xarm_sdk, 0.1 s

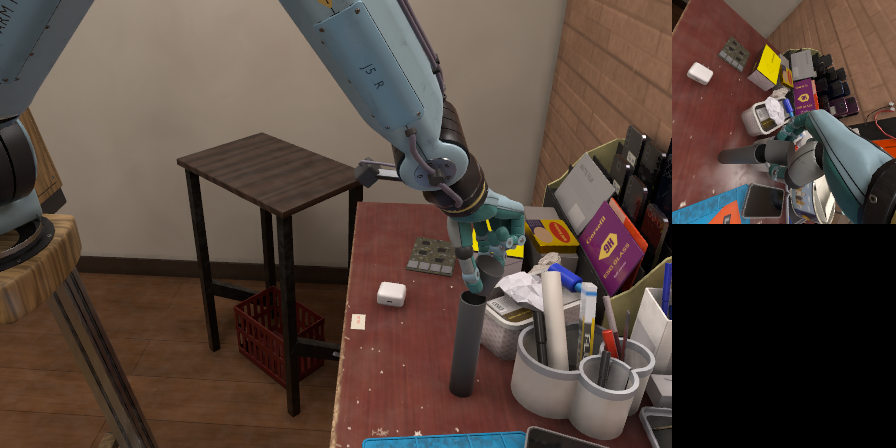R 790 58 206, 23 -13 -97, 49 87 0, 38, tips 15 21 124, 24 74 125, 7 74 125, -10 41 63, -21 40 56. Camera 653 -586 624, -7 87 -48, 100 8 0
arm.set_servo_cartesian([789.8, 58.0, 206.0, -179.9, 15.2, 150.8])
arm.set_gripper_position(336)
arm.move_thumb(15.0, 20.6, 124.2)
arm.move_index(23.8, 73.5, 125.4)
arm.move_middle(6.6, 73.5, 125.4)
arm.move_ring(-9.8, 41.0, 62.8)
arm.move_little(-21.4, 39.8, 56.4)

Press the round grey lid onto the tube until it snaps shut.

arm.set_servo_cartesian([790.5, 55.8, 203.3, -179.9, 15.0, 150.4])
arm.set_gripper_position(309)
arm.move_thumb(14.0, 22.6, 124.2)
arm.move_index(23.8, 71.7, 125.7)
arm.move_middle(6.6, 72.0, 125.4)
arm.move_ring(-9.8, 40.6, 62.8)
arm.move_little(-21.1, 39.8, 56.2)
